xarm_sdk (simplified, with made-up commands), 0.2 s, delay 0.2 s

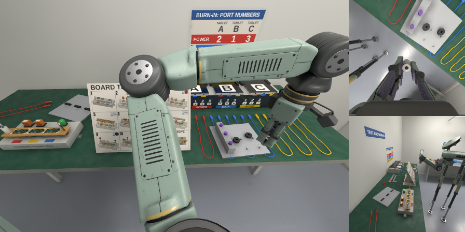R 603 -128 201, 0 1 -100, 88 -48 0, 17. Base. Head 23 41. Camera 234 31 534, 69 29 -66, 39 -92 0
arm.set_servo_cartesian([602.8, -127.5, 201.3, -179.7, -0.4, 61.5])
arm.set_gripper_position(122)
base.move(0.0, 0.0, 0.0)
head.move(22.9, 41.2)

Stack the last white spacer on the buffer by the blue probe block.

arm.set_servo_cartesian([602.8, -126.1, 201.7, -179.9, -0.2, 61.5])
arm.set_gripper_position(0)
base.move(-7.6, 33.8, 7.0)
